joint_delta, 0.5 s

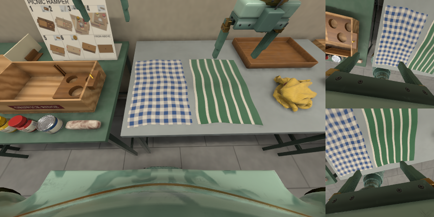R joints 129 46 -100 105 -108 118 -162, 478 -220 1069, 0 0 -100, 0 -100 0, 110. L joints 135 25 -107 73 160 -120 86, 562 166 1130, 0 0 -100, 0 -100 0, 110. Torso joints 254. Base. Head 0 60. Camera 170 1 1271, 50 0 -87, 0 -100 0

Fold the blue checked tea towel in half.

R500499500499500500500500 L499500500499500500499500 B506503506
